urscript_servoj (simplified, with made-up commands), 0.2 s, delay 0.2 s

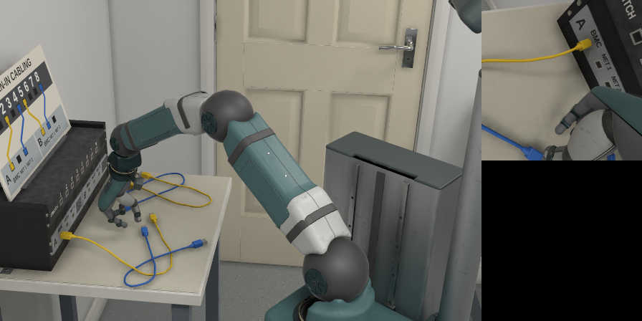R joints 93 47 74 42 -54, 14 -631 43, -48 13 -87, 61 -65 -44, 11, tips 15 28 124, 15 65 126, 6 44 74. Torso joints 595. Base. Camera 946 584 949, -66 -61 -44, -68 73 1
servoj([1.6145, 0.8242, 1.2997, 0.7270, -0.9348])
rq_move(226)
set_thumb([0.015, 0.028, 0.124])
set_index([0.015, 0.065, 0.126])
set_middle([0.006, 0.044, 0.074])
set_torso([0.595])
set_base([0.000, 0.000, 0.0000])

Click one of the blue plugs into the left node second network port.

servoj([1.6118, 0.6796, 1.6263, 0.2755, -0.8868])
set_middle([0.006, 0.043, 0.074])
set_base([0.000, 0.000, -0.0002])
